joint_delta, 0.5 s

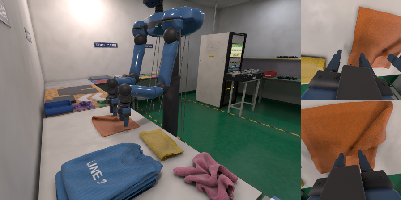R joints -36 21 78 -4 -102 31, 475 51 859, 0 -8 -100, 7 -99 8, 44. L joints 10 8 96 12 -106 -9, 477 241 859, 0 -21 -98, -3 -98 21, 56. Torso joints 727. Base. Camera 819 1080 1278, -52 -80 -29, -84 55 -1

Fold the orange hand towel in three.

R553464584536475257500 L499500501500500501500 B500500500
